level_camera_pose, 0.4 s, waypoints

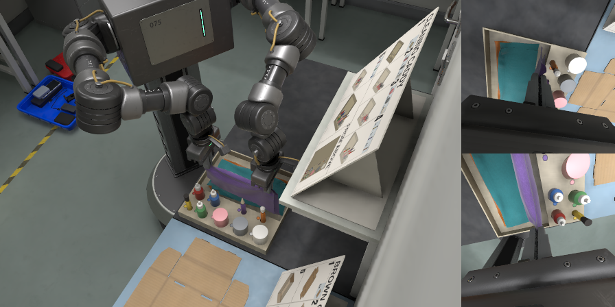R -156 1103 798, 0 100 0, -47 0 -88, 3. L 20 1103 703, 0 100 0, -48 0 -88, 3. Base. Camera 1253, -6 80 60, 100 8 0
R461776449500600500453500412003 L505776426500600500452500412003 B500500500

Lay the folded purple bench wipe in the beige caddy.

R468796463500600500453500412001 L512796439500600500452500412004
